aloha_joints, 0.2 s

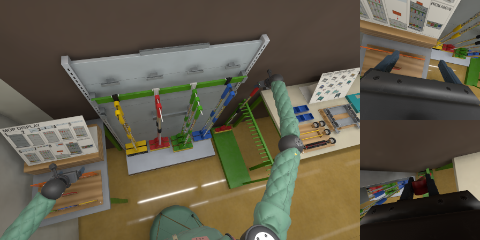R joints 70 54 -70 35 89 -60 -21, 942 -879 213, 41 -2 -91, -5 -100 0, 30. L joints 75 91 -89 128 60 -55 44, 623 502 291, 51 -2 -86, -5 -100 0, 102. Torso joints 857. Base. Camera 339 67 1355, 37 -20 -91, -28 -95 9
[1.307, 1.580, -1.546, 2.239, 1.047, -0.968, 0.774, 0.93, 1.226, 0.951, -1.215, 0.610, 1.556, -1.039, -0.369, 0.27, 0.857, 0.000, 0.000, 0.000]

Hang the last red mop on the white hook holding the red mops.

[1.307, 1.582, -1.546, 2.241, 1.046, -0.965, 0.775, 0.93, 1.237, 0.996, -1.215, 0.714, 1.531, -1.055, -0.318, 0.23, 0.857, 0.000, 0.000, 0.000]
